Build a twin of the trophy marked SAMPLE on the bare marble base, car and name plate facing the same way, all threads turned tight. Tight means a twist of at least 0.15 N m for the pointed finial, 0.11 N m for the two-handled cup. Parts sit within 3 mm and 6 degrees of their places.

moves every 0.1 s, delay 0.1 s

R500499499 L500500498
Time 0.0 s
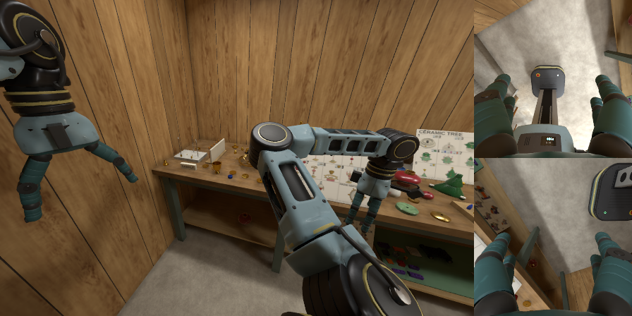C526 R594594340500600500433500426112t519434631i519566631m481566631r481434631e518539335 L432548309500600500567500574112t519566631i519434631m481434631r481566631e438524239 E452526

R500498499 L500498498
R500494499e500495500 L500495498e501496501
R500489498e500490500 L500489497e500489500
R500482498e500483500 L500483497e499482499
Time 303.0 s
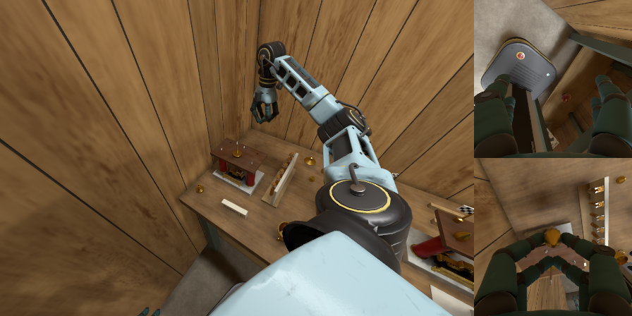C545 R526589389500600500567500426018t519483630i519517630m481506627r481494627e568564334 L436670235521592533504466594112t519566631i519434631m481434631r481566631e468612154 E458545

B493496518
B487491537
B482487552
B478485561
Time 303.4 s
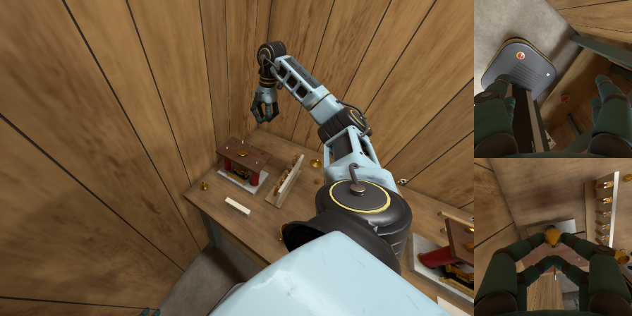C545 R526588389500600500567500426018t519483630i519517630m481506627r481494627e571564333 L437670235521592533504466594112t519566631i519434631m481434631r481566631e467612155 E458545

B478485562
R499499499 B481487555
B486490541
B492495522
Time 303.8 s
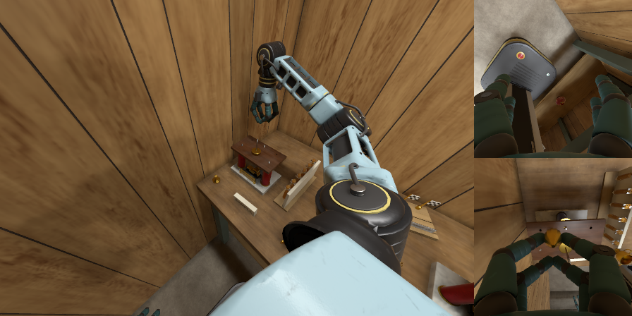C545 R525588389500600500567500426018t519483630i519517630m481506627r481494627e569564334 L436670235520592533504465594112t519566631i519434631m481434631r481566631e466612155 E458545

hold
hold
hold
hold
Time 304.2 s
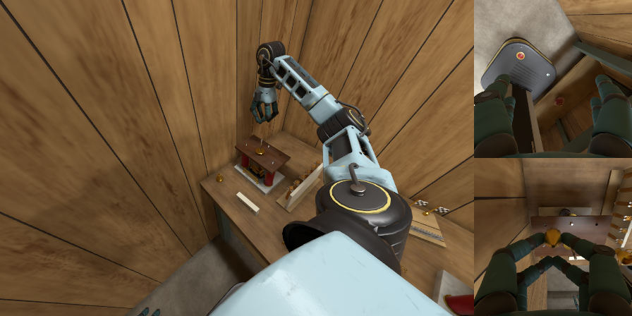C545 R525588389500600500567500426018t519483630i519517630m481506627r481494627e568564334 L436670235521592533504466594112t519566631i519434631m481434631r481566631e468612154 E458545

hold
R495501495500495500500
R488504490500489500500e503496499
R475509482500478500500e500500500
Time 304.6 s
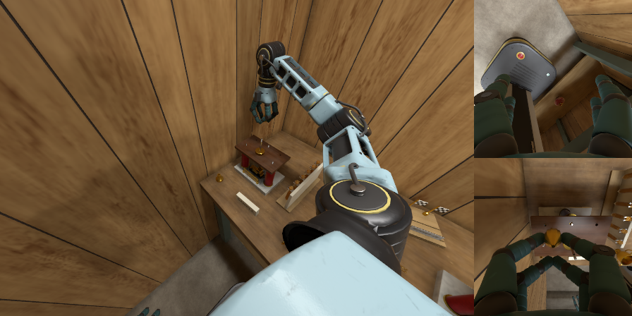C545 R525589389500600500569500428018t519483630i519517630m481506627r481494627e568564334 L436670235520592533504466594112t519566631i519434631m481434631r481566631e468612154 E458545

R466513475500469500500e499502500
R460521472500464501500e495510501
R461526473500465501500e495509501
R472527480500475501500e497510500
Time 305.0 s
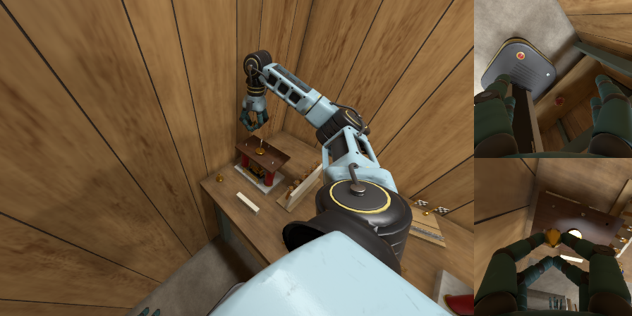C545 R514594382500600500589500455018t519483630i519517630m481506627r481494627e568564334 L436670235521592533504466594112t519566631i519434631m481434631r481566631e468612154 E458545

R484523488500486501500
R495515494
hold
hold
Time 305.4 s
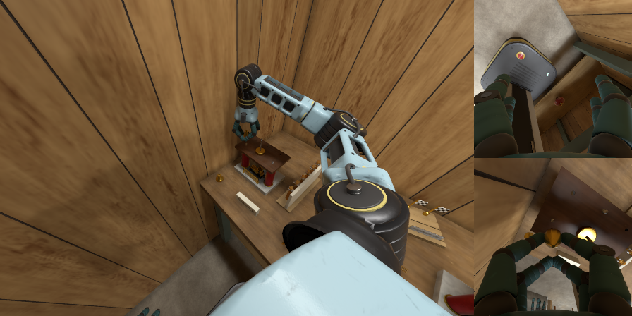C545 R508601378500600500596500471018t519483630i519517630m481506627r481494627e567567334 L436670235521592533504466594112t519566631i519434631m481434631r481566631e468612154 E458545

R500499499500500500500
hold
hold
R500503500
R500508502
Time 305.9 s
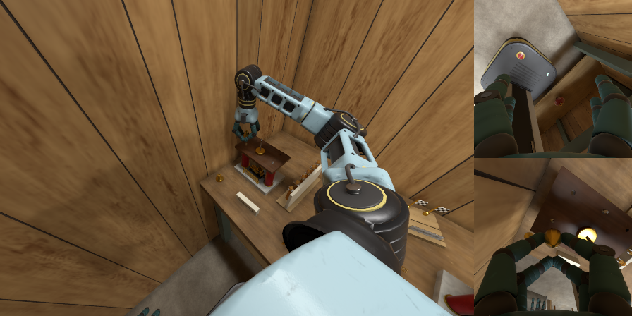C545 R508602378500600500596500471018t519483630i519517630m481506627r481494627e567567334 L436670235521592533504466594112t519566631i519434631m481434631r481566631e468612154 E458545

R501516504
R501522506
R501521504
R501517502
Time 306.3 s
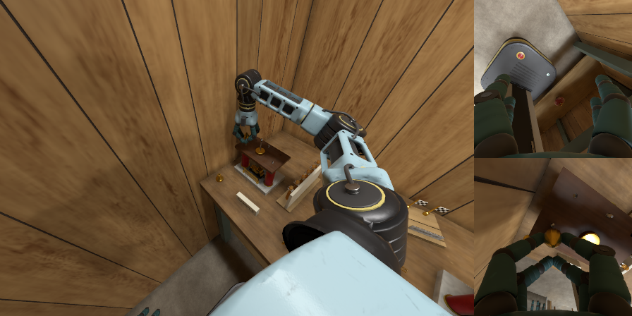C545 R508606379500600500596500471018t519483630i519517630m481506627r481494627e567568334 L436670235521592533504466594112t519566631i519434631m481434631r481566631e468612154 E458545

hold
R500504499
hold
hold
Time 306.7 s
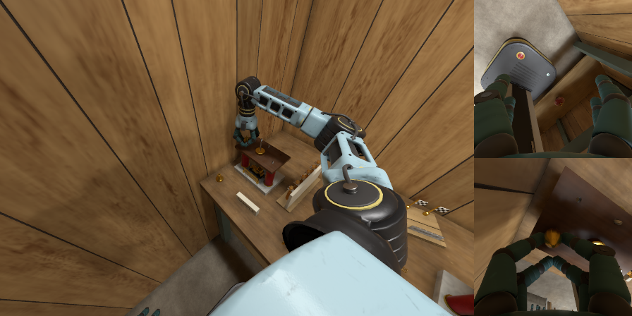C545 R509611380500600500596500471018t519483630i519517630m481506627r481494627e568569333 L436670235521592533504466594112t519566631i519434631m481434631r481566631e468612154 E458545

hold
hold
R501501498
R501503498
R501505498
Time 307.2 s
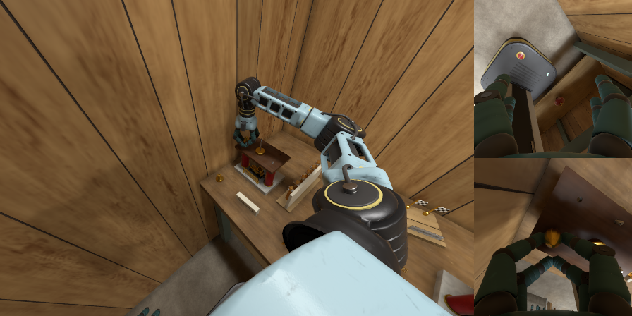C545 R509611380500600500596500471018t519483630i519517630m481506627r481494627e568569333 L436670235521592533504466594112t519566631i519434631m481434631r481566631e468612154 E458545

R500505499
R500505499
R500505499
hold
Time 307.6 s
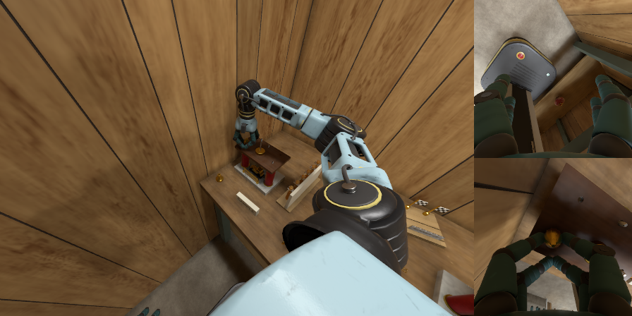C545 R509613380500600500596500471018t519483630i519517630m481506627r481494627e568570333 L436670235521592533504466594112t519566631i519434631m481434631r481566631e468612154 E458545

hold
R500499499
hold
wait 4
R499499500500508500500
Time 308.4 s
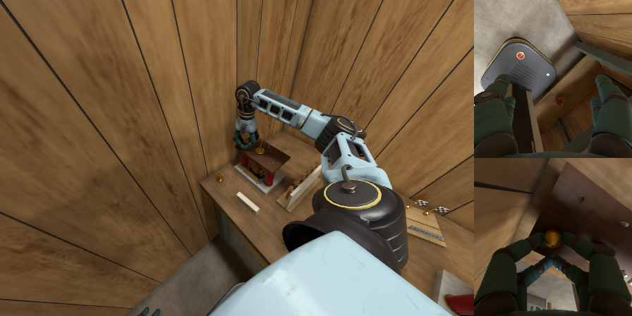C545 R509613380500600500596500471018t519483630i519517630m481506627r481494627e568570333 L436670235521592533504466594112t519566631i519434631m481434631r481566631e468612154 E458545

R497499500500518500500
R495499502500535500500
R493500504500549500500t500512496i500480492
R493500506500560500500
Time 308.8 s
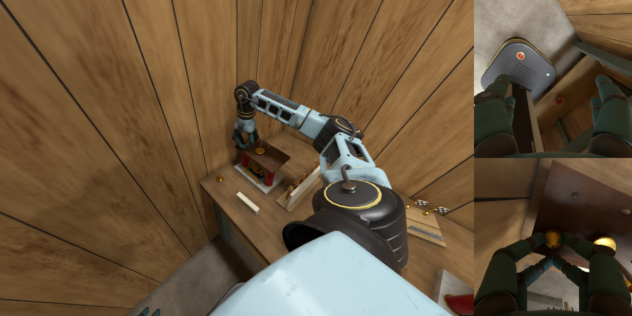C545 R508613381500600500586500449018t519483630i519517630m481506627r481494627e567570334 L436670235521592533504466594112t519566631i519434631m481434631r481566631e468612154 E458545

R494500507500564500500
R495500508501565500500
R497500509501565500500
R499500510500565500500
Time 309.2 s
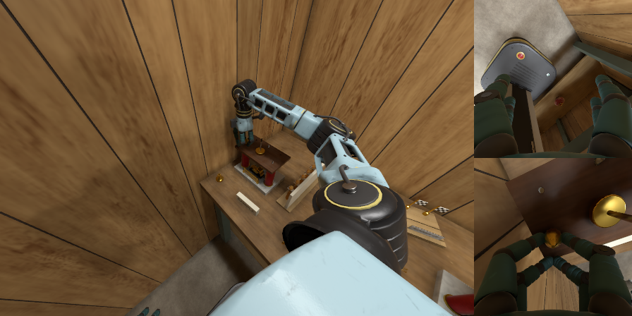C545 R506614383500600500529500404018t519483630i519517631m481506627r481494627e564572335 L436670235521592533504466594112t519566631i519434631m481434631r481566631e468612154 E458545

R501500509500562500500
R501500506500544500500
R501500503500524500500
hold
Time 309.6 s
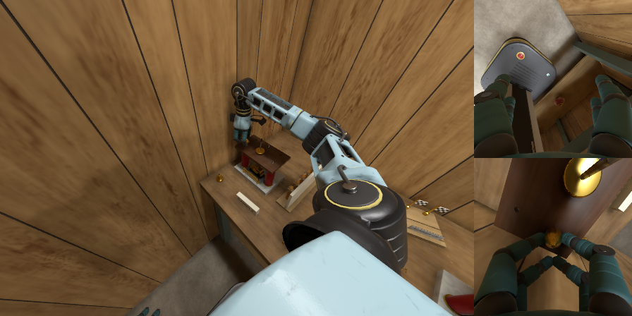C545 R506614386500600500466500406018t519483630i519518631m481506627r481494627e561573335 L436670235521592533504466594112t519566631i519434631m481434631r481566631e468612154 E458545

hold
hold
R499500498501493500500t500508497i500484494m500494497r500506497
R499500497501484500500t500503499i500495498m500498499r500502499
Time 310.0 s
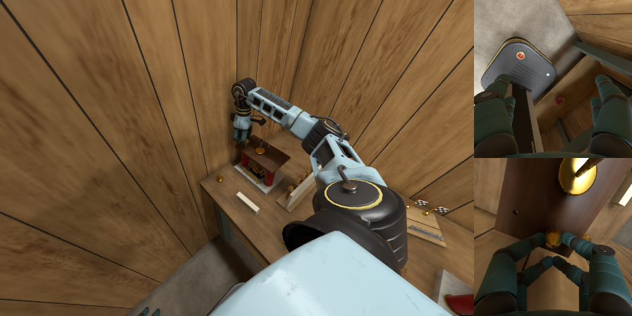C545 R506614387500600500463500407018t519483630i519518631m481506627r481494627e561573335 L436670235521592533504466594112t519566631i519434631m481434631r481566631e468612154 E458545

R499500494500466500500t500499500i500501500m500501500r500499500
R499499491500451500500t500497500i500503500m500503500r500497500
R500499489500440500500t500495500i500504500m500505500r500495500
R502499488500435500500t500494500i500505500m500512502r500489502
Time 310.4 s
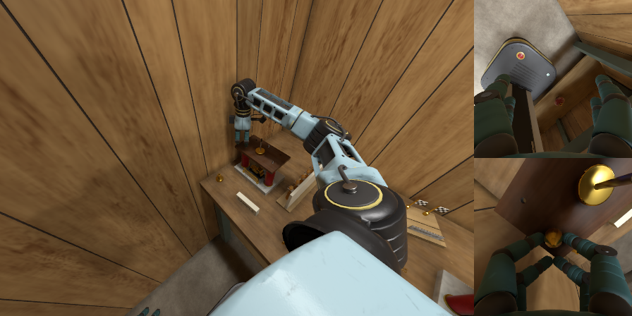C545 R505614385500600500502500400024t519481630i519521631m481508628r481492627e561573335 L436670235521592533504466594112t519566631i519434631m481434631r481566631e468612154 E458545

R504499488500434500500t500497501i500504500m500513503r500488503
R506499490500434500500i500501500m500511503r500490503
R507499491500434500500r500493502
R508499493500437500500m500504501
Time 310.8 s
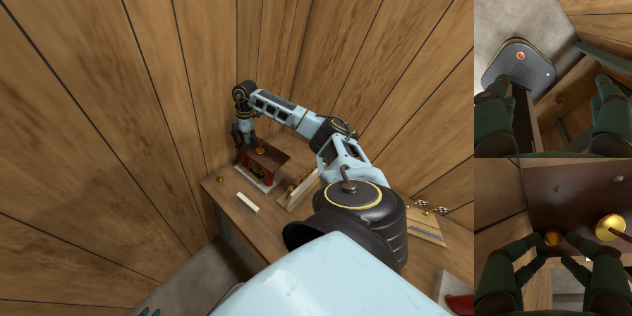C545 R507614381500600500571500429032t519477631i519524631m481520630r481480630e565571334 L436670235521592533504466594112t519566631i519434631m481434631r481566631e468612154 E458545

R506499495500455500500
hold
Rr500499500
R500499499500498500500
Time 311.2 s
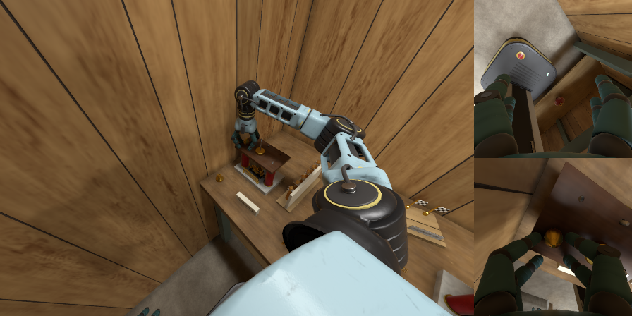C545 R508614380500600500596500471031t519477631i519524631m481523631r481477631e568570333 L436670235521592533504466594112t519566631i519434631m481434631r481566631e468612154 E458545

hold
hold
hold
R501499498t500511500i500489500m500490500r500511500
R501498498500501500500t500504499i500495499m500494499r500505499
